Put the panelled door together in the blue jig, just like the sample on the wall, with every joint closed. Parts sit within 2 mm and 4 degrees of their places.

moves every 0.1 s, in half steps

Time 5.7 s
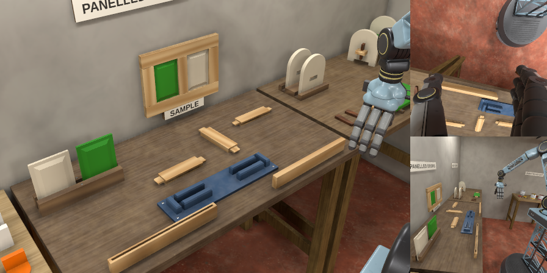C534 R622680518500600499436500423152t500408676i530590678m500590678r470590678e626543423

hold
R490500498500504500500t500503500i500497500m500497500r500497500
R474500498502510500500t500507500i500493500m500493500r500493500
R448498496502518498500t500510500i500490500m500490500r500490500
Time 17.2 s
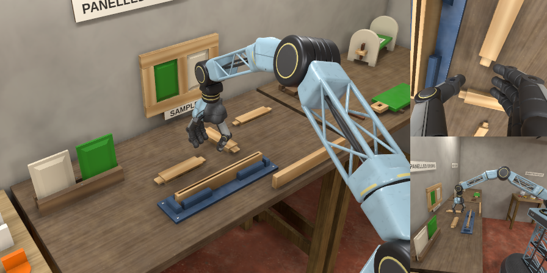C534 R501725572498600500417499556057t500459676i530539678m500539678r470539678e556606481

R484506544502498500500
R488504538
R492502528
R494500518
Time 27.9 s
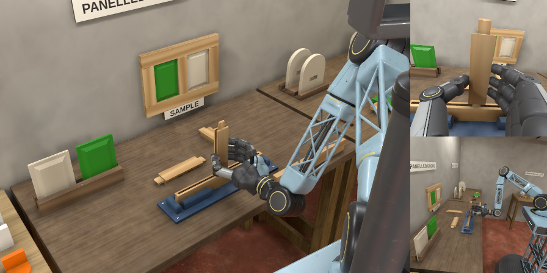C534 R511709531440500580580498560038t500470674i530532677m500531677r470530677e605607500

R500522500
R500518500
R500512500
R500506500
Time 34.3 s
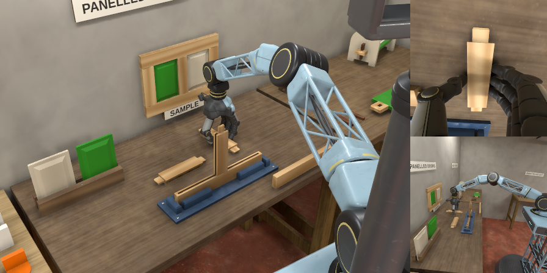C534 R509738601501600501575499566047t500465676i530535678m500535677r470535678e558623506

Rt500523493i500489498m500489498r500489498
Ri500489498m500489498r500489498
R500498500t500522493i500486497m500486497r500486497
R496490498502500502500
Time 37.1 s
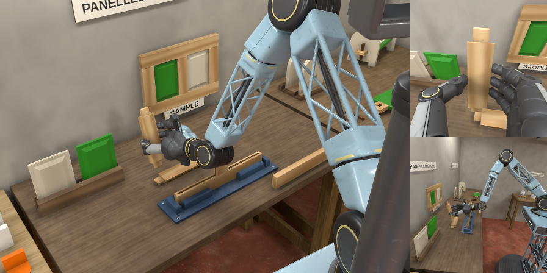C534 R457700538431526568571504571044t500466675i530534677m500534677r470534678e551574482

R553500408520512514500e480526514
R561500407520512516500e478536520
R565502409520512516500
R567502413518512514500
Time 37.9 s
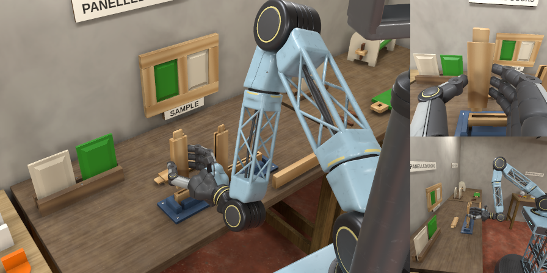C534 R480699508439502579579502561044t500466675i530534677m500534677r470534678e545590490

hold
R500502500502500502500
hold
hold
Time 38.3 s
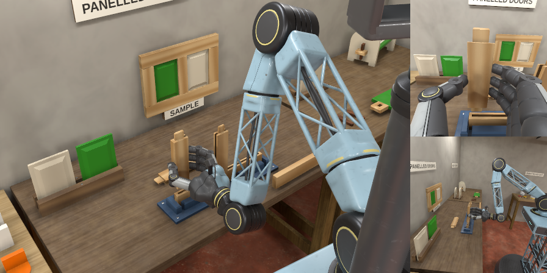C534 R480699507440500580580502560044t500466675i530534677m500534677r470534678e545592491

R500504500
R500512500500500498500
R500520500
R502524498502500498500
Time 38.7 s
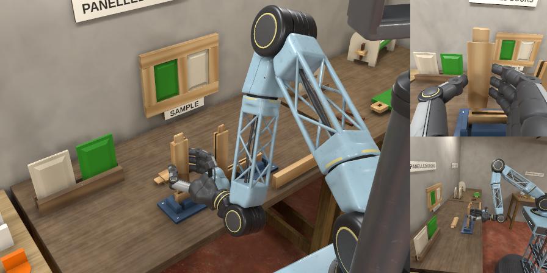C534 R480701507440500580580501560044t500466675i530534677m500534677r470534678e544594492

R502526500
R500526500
R500524500
R500524500
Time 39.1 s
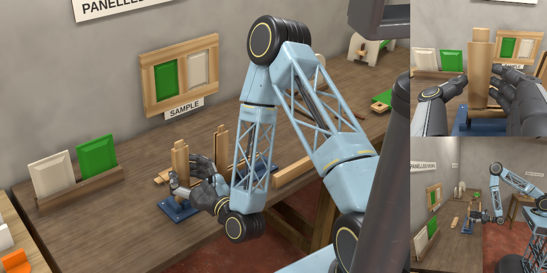C534 R481707507440500580580501560044t500466675i530534677m500534677r470534678e542600495

R500518500
R500512500
hold
R500502500
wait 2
Rt500511498i500493499m500493499r500493499
R500500500t500501500i500499500m500499500r500499500
Rt500499500i500501500m500501500r500501500
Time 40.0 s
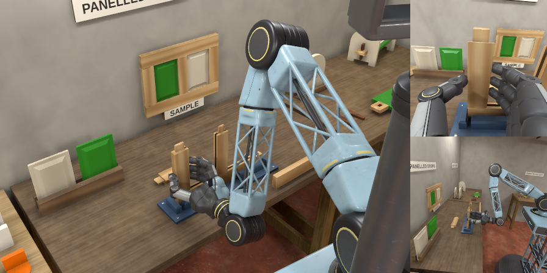C534 R481709507440500580580501560046t500465676i530534678m500534678r470534678e541603496

hold
Rt500500499i500501500m500501500r500501500
Rt500499500i500501500m500501500r500501500
Rt500495500i500505500m500505500r500505500
R502500498t500497500i500502500m500503500r500502500
R508500488t500494500i500505500m500505500r500505500
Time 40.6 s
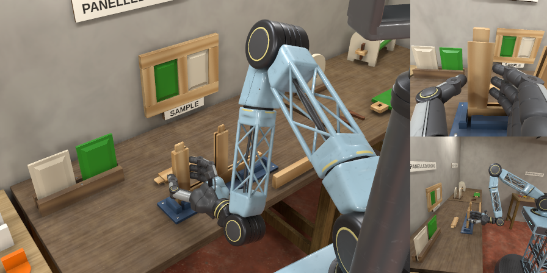C534 R481709507440500580580501560053t500462675i530538678m500538678r470538678e541603496

R514498478500502498500t500494500i500504500m500504500r500504500
R514492468500506492500
R508484464502510484500
R494472466504516476500
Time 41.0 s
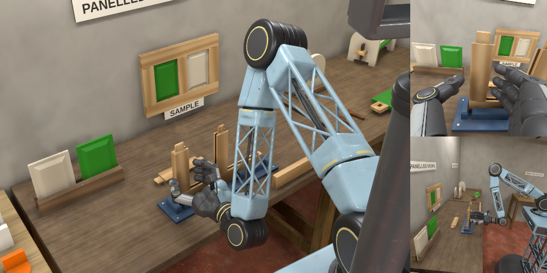C534 R483708501443503582582496557062t500456675i530542678m500542678r470542678e539602495

R480466472504522468500
R472464476502524464500e458434448
R468462478502524460500e459430442
R466462482500522458500e465428438
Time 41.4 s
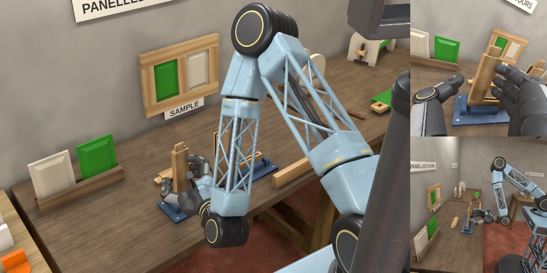C534 R479701496458513590586473544063t500456675i530542678m500542678r470542678e531590485

R466464486498522454500
R464466488496520450500
R462468488494518448500
R460470494491516444500
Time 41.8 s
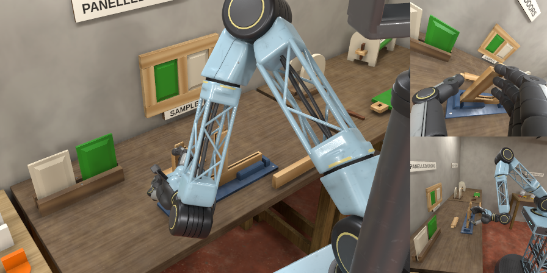C534 R472694494478526594576444533063t500456675i530542678m500542678r470542678e526575471

R460472500489514442500
R460476506487510442500e494466460
R462482510483506442500e496478472
R466488516481502444500e496486482
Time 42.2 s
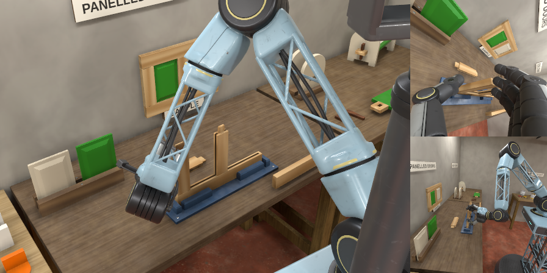C534 R464690495499538592549420534063t500456675i530542678m500542678r470542678e523568462

R466490520482498446500e494492488
R468496526480496448500e496502498
R472502532478492450500
R476508538474488454500
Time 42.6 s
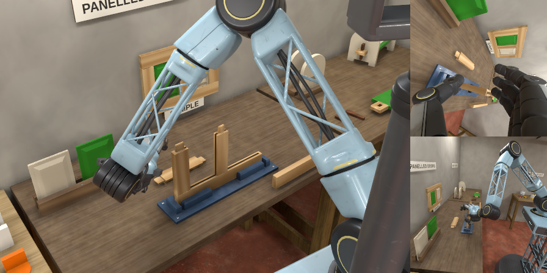C534 R458689499512547587520413545063t500456675i530542678m500542678r470542678e522568461

R480512544472486456500
R484518550470482458500
R488524554468478462500
R495530560466476466500
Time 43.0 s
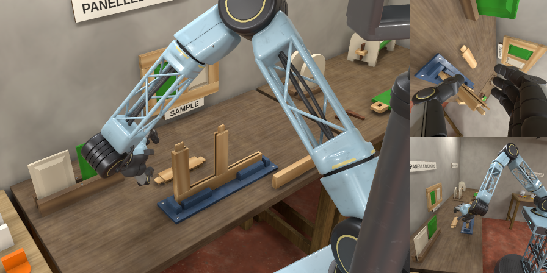C534 R454693510520561576483425564063t500456675i530542678m500542678r470542678e524571466

R501534566464474472500
R507540570460472478500
R515544572458472482500e561532561
R523548574458474488500
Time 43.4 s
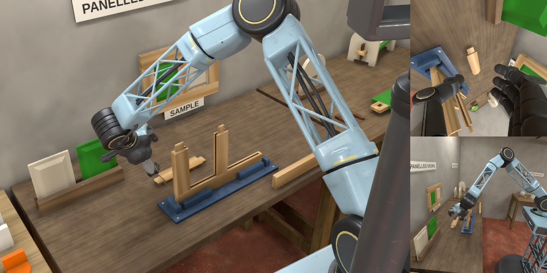C534 R455701523520577561458451576063t500456675i530542678m500542678r470542678e533576476

R531552576456474494500
R537554576454476502500
R543554576454478506500
R549556572456482510500
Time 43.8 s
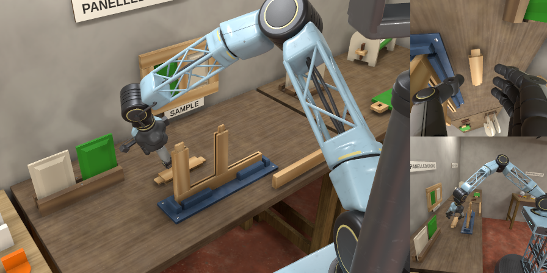C534 R462713539513592536444477579063t500456675i530542678m500542678r470542678e549588490

R551556568458486512500
R551552562460488514500
R548546554464492514500
R536536538474494512500
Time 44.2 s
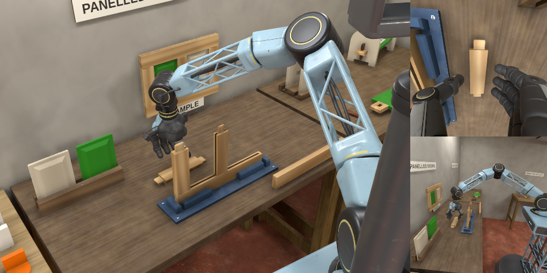C534 R472724551502600509438494578063t500456675i530542678m500542678r470542678e566606502

R522522522482496508500
R510510510
hold
R500500498
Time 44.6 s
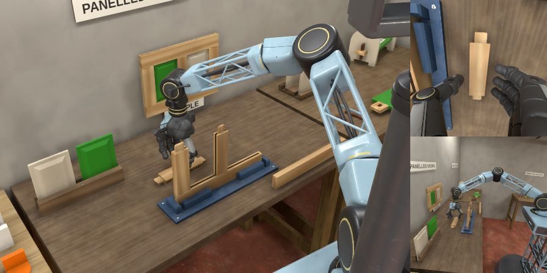C534 R475727554499600501437499578063t500456675i530542678m500542678r470542678e571612505

hold
hold
R500502500
R500512500
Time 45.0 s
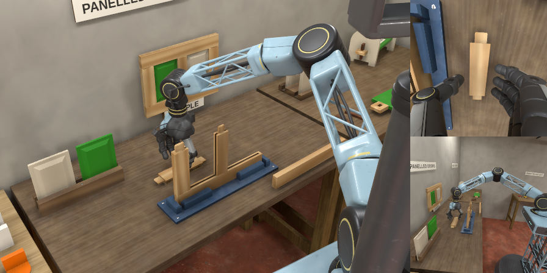C534 R475727554499600501437498578063t500456675i530542678m500542678r470542678e571612505

R500524500
R502540500
R502548502502502500500t500501500i500499500m500499500r500499500
R502542502t500505500i500495500m500495500r500495500
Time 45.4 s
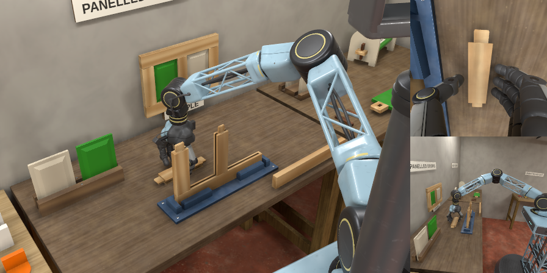C534 R475736554499600502437498578063t500456675i530542678m500542678r470542678e570616506

R500528500t500508500i500492500m500492500r500492500
R500512500t500511500i500489500m500489500r500489500
Rt500502500i500499500m500499500r500499500
Rt500509498i500496499m500496499r500496499
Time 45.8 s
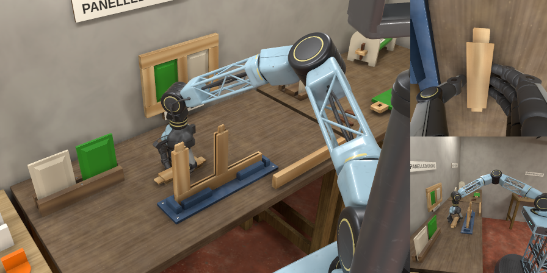C534 R475738554499600502438498578049t500463676i530535678m500535678r470535678e569618506

Rt500517495i500492498m500493498r500492498
Rt500523493i500488497m500488497r500488497
hold
R500496500500500502500t500522494i500487497m500487498r500486497
